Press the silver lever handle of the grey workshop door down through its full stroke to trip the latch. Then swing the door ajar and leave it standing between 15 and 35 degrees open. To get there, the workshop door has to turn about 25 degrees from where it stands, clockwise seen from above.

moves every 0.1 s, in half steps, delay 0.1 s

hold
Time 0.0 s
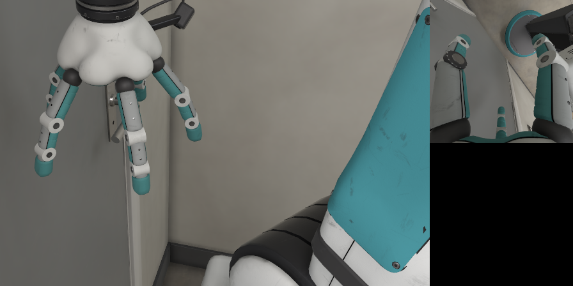C538 R479597375500600500481500402158t500410647i585472647m553573647r447573647l415472647e538498300

Ri502499499l498499499
Ri510497495l490497495
Ri519494490l481494490
Ri518494489l482494489
Ri517495487l483495487
hold
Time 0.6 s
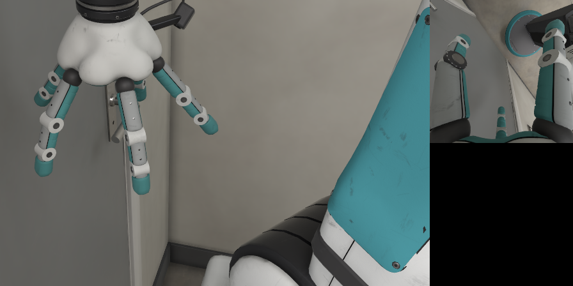C538 R479597375500600500481500402158t500410647i604466637m553573647r447573647l396466637e538498300

Ri509497492l491497492
hold
Ri504498496l496498496
R505504510499504504500t500504500m498497500r502497500
R512514526495510509500t500507500m496494500r504494500
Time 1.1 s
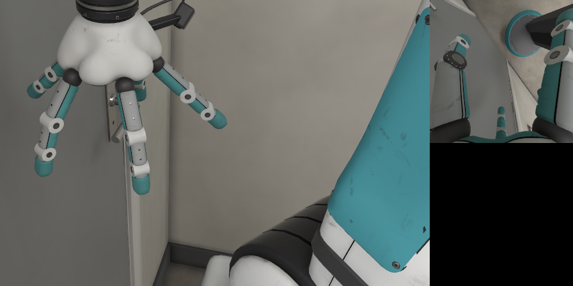C538 R479597375500600500480500402158t500410647i612463630m553573647r447573647l388463630e538498300

R521524542491516514500t500510500m494492500r506492500
R525532554487520519500t500510500m494492500r506492500
R527536561486524520500t500508500m494492500r506492500
R527536561486524520500t500506500m494492500r506492500
R525536560486524520500t500505500m494491500r506491500
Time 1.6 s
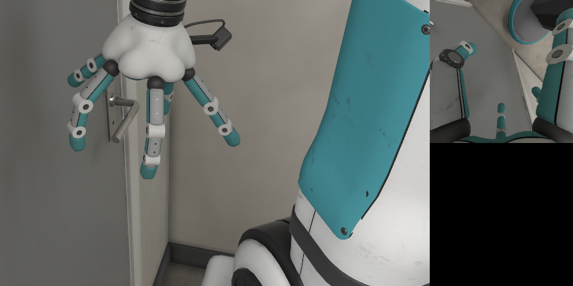C538 R484605388483598490464485408133t500425647i612463629m544560647r456560647l388463629e530497308

R523536558486524520500t500506500m494491500r506491500
R522536557486526520500t500507500m494491500r506491500
R520536554486526520500t500507500m493491500r507491500
R517534551486524520500t500508500m493491500r507491500
R515534550486524520500t500508500m493491500r507491500
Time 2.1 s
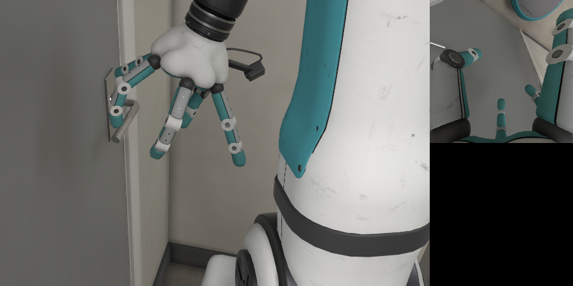C538 R490614403461590483449463422104t500435647i612463629m534547647r466547647l388463629e525498330

R513534552486524520500t500508500m493491500r507491500
R511534551488526521500t500508500m493491500r507491500
R510534548486526520500t500509500m493491500r507491500
R509534546486524520500t500510500m497495500r503495500
R507534545486524520500t500510500m497495500r503495500
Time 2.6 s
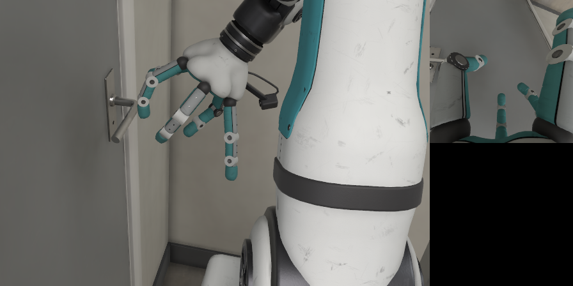C538 R492624417440578483443442442073t500449647i612463629m524533647r476533647l388463629e528505352

R505534544486526520500t500510500
R503534544486526520500
R502532541488526521500t500506500
R500532540488526521500t500503499m498498499r502498499
R496532539485526522500t500503500m500500499r500500499
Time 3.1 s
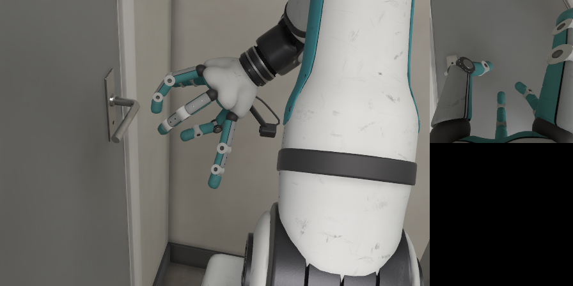C538 R493633430422562490445425464059t500461647i612463629m522530647r478530647l388463629e534516369

R496532539485526522500
R493532536486524520500t500501500m501501500
R491532535486524520500
R489530534486526520500
R490528533486526520500
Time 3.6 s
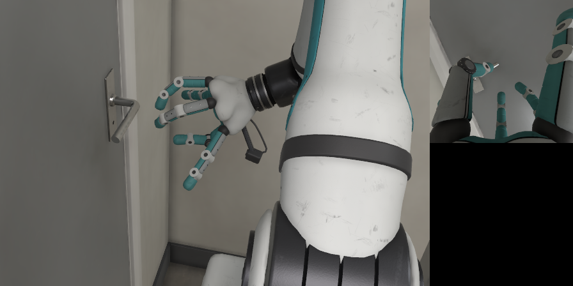C538 R491642442410544502456411488057t500464647i612463629m522530646r478530646l388463629e538529382

R490526528489522519500
R489522524490518516500
R489516517491514512500
R493510508495510507500
hold
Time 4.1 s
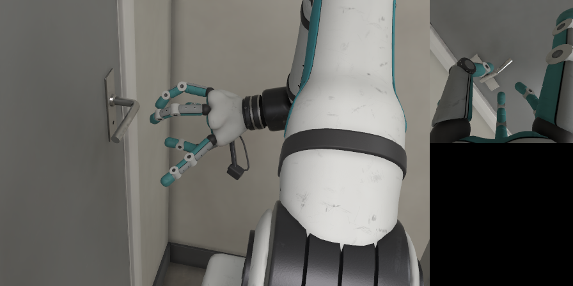C538 R488648449406531514469405504057t500463647i612463629m522530646r478530646l388463629e539540389

hold
hold
R500498500
hold
R483500500t500504500m498498500r502498500
R458502504t500505500m497497500r504495500
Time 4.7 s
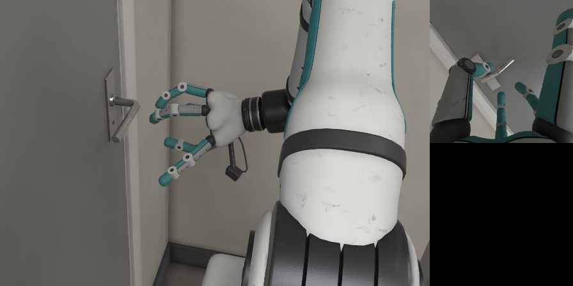C538 R488648450406531515470405505057t500463647i612463629m522530646r478530646l388463629e539540390

R438510507502502501500t500505500m497497500r505493500
R426516509t500505500m498496500r502497500
R428518510500502500500t500504500m498496500r502497500
R438516507t500503500m498496500r502498500
R454512504t500505500m496495500r504495500
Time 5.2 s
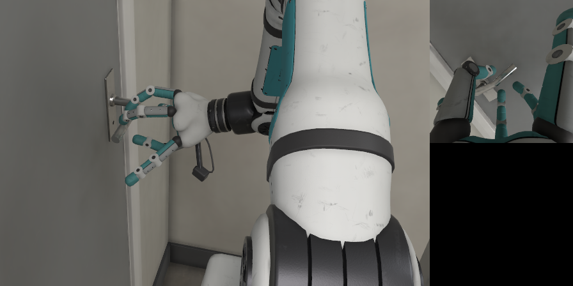C538 R472651452406530516470405505044t500471647i612463629m518525646r482524646l388463629e530543392

R470508502t500508500m495493500r505493500
R485504501t500510500m493491500r506491500
Rt500510500m493491500r506491500
Rt500505500m497496500r503496500
Rt500504500m497496500r503496500
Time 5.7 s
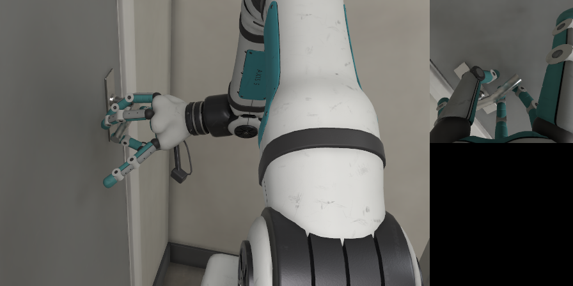C538 R464654453406530516470405505020t500483647i612463629m511515647r489515647l388463629e525546393

Rt500504498m498497498r502498498
Rt500508495i496502504m495494496r504494496l504502504
Rt500501500i501500500m499499500r501499500l499500500
R501496496t500497502r499501502
hold
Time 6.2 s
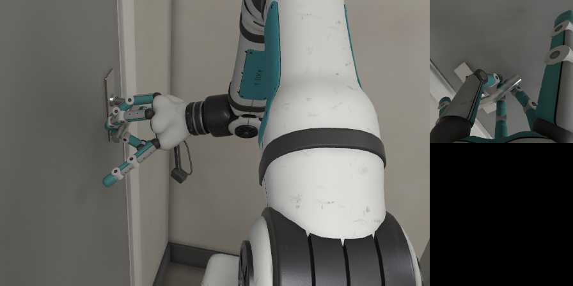C538 R465654453406530516470405505006t500490644i611464631m507510645r493509645l389464631e525546393

hold
hold
R499504497502498501500
R499510497504498501500
R500516500506496500500
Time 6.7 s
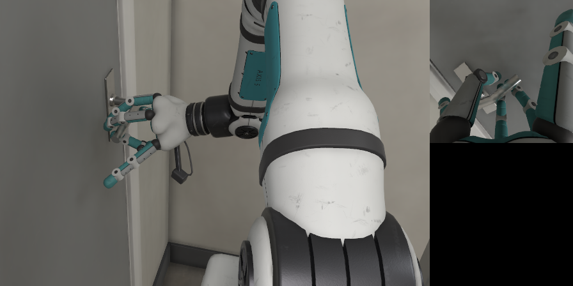C538 R465654453406530516470405504012t500486647i612464630m508511647r491511647l388464630e525546393

R501524503509494499500
R502532505511492500500
R503538510513492500500
R505540515515492501500
R506538519515490501500r500497499
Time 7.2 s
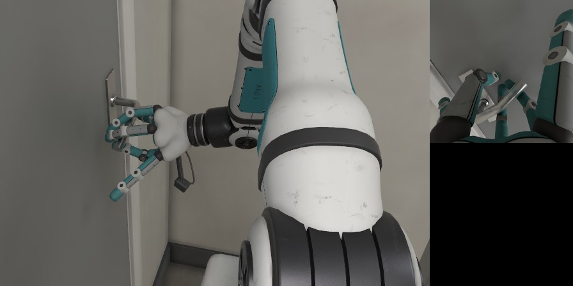C538 R465662455405529512470405493014t500486647i612464630m508512647r492514648l388464630e526554397

R507534522513492500500
R508528524511494500500r499493498
R507520522508494501500
R506514519506496502500r496490498
R505512515r493486498
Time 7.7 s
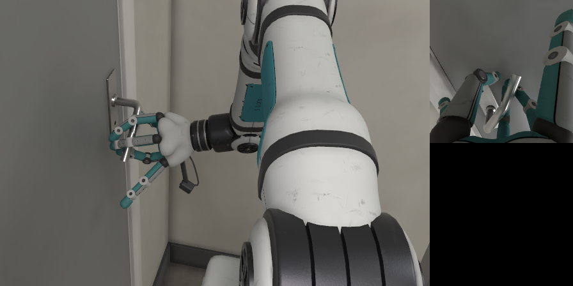C538 R466669460404527508472407478017t500486647i612464630m509511647r498521647l388464630e526565400

Rr492483497
Rr491480497
Rr491479496
Rr490477495
R511506504493502502500r490476495
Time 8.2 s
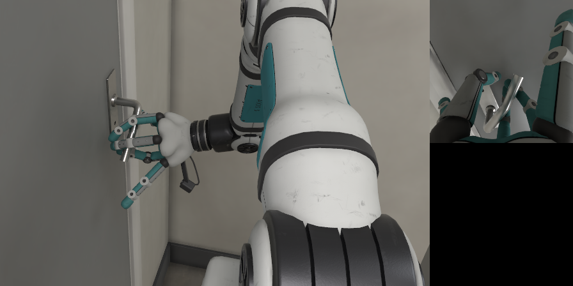C538 R466669460404528509471407476017t500486647i612464630m508511647r498522648l388464630e527566401

R518504498491502501500r490475494
R530502494489504500500r491476493
R542502490487506500500r494478493
R555500484486506497500r493479493
R564498477487506495500r493481494
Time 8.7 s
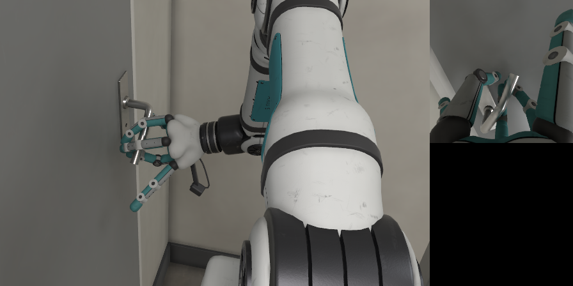C538 R472668457406531511467408480011t500486647i612464630m508511647r493511646l388464630e529561399

R571494469485508494500
R577490464485510494500
R577486458486512493500r494489496
R577484454486512493500r495494498
R571482452486510493500r497497500
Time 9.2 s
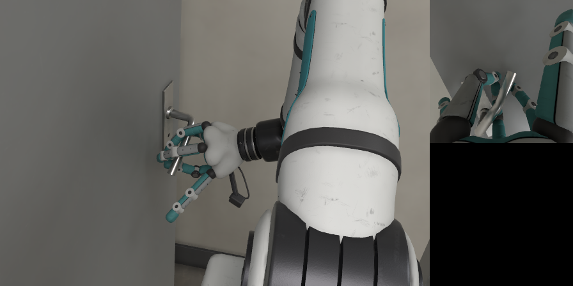C538 R491665447410540517458409492012t500486647i612464630m508511647r486498642l388464630e540550394

R567484452486508491500r499501501
R559484456488508491500r500503502
R554484458489508494500t500499500m501501500r501506502
R547482460491508495500t500495500m504504500r500512503
R541482464492508493500t500492500m506508500r499515502
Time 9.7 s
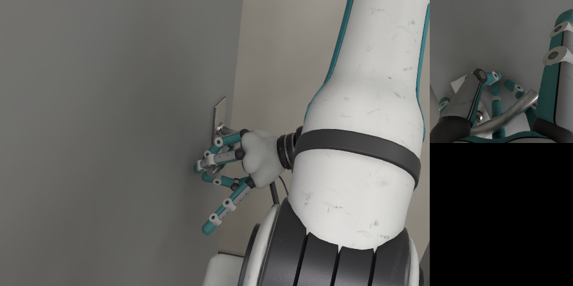C538 R509661435415548520452413505013t500485647i612464630m508512647r485502645l388464630e549538386

R533484469492506493500t500490500m507509500r499517502
R527486474494504493500t500489500m507510500r492517502
R520486480494502493500t500489500m506509500r491521502
R514486484496502494500t500491500m505507500r493518500
R509486486495502496500r498508500
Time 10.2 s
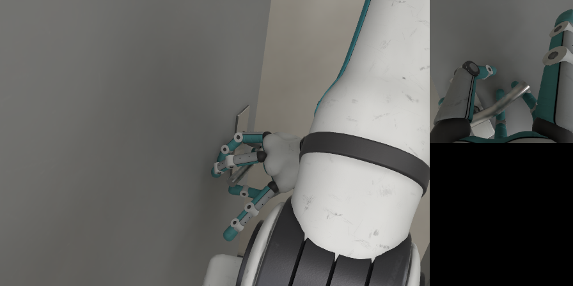C538 R517658428419554521447416514045t500470646i612464630m518524646r480525646l388463630e553530379

R508486490r500500501
R505488493497500497500
R502490494
Rr501499500
R499498497
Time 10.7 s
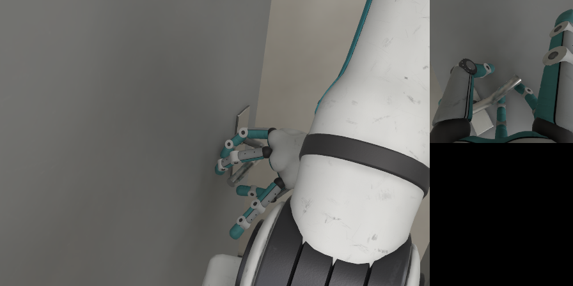C538 R519655426420557521445418516052t500466647i612464630m520527646r479528647l388463630e553526375

hold
hold
R498498499
hold
R496498499
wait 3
R515486495498498493500t500496500m502503500r498502500
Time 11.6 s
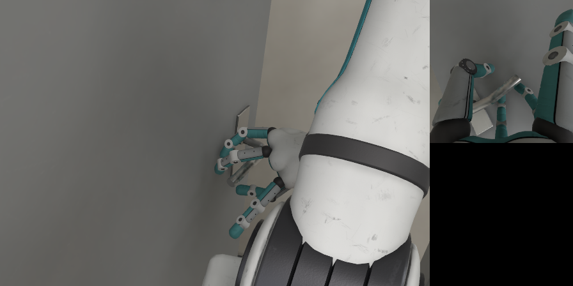C538 R519655426420557520445418516052t500466647i612464630m520527646r480528647l388463630e553526375

R531470490496498488500t500493500m504506500r496505500
R545452487496496482500t500490500m506508500r494508500
R554440488496494477500t500491500m506508500r494508500
R554432488494494476500t500494500
R547430489494494476500
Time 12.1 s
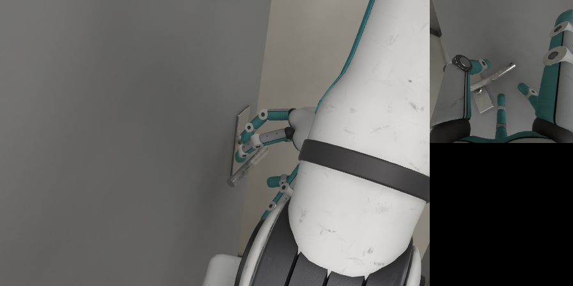C538 R530644424429569516433428517073t500455647i612464630m526536646r474536647l388464630e551517365

R534438493495496479500
R523450496497496486500m501501500
R511472498498498493500
hold
hold
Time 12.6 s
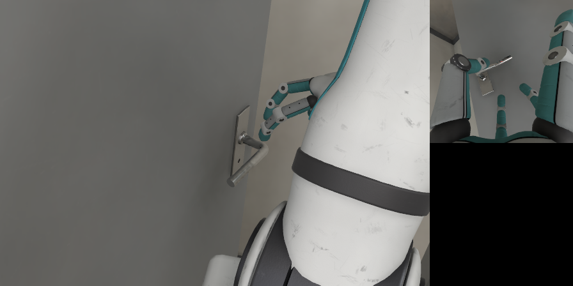C538 R538632422439578512424438518078t500453647i612464630m528538646r472538647l388464630e546508353

hold
hold
hold
R498498499
hold
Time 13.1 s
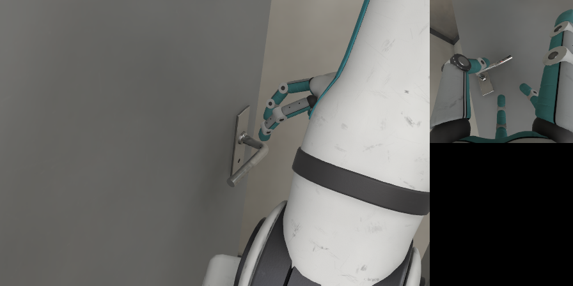C538 R538632422439578512424438518078t500453647i612464630m528538646r472538647l388464630e546508353

hold
hold
hold
hold
hold
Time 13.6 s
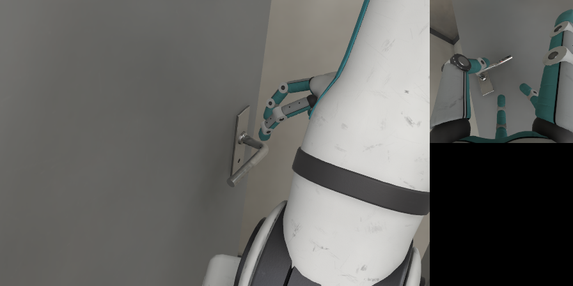C538 R538632423439578512424438518078t500453647i612464630m528538646r472538647l388464630e546508353

done
